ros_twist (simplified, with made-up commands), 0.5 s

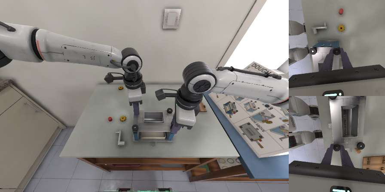R 346 -130 130, 0 0 -100, 98 -22 0, 27. L 438 40 132, 1 -1 -100, 99 17 1, 26. Base. Head 0 46. Camera 151 0 527, 70 0 -72, 0 -100 0

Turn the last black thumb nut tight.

right_twist: {linear: {x: 0.000, y: 0.000, z: 0.000}, angular: {x: -0.01, y: 0.01, z: -2.23}}
right_gripper: {position: 0.000}
left_twist: {linear: {x: -0.002, y: -0.002, z: 0.000}, angular: {x: 0.04, y: -0.01, z: -2.22}}
left_gripper: {position: 0.000}
cmd_vel: {linear: {x: 0.000, y: 0.000}, angular: {z: 0.000}}
head: {pan: 0.00, tilt: 0.00}
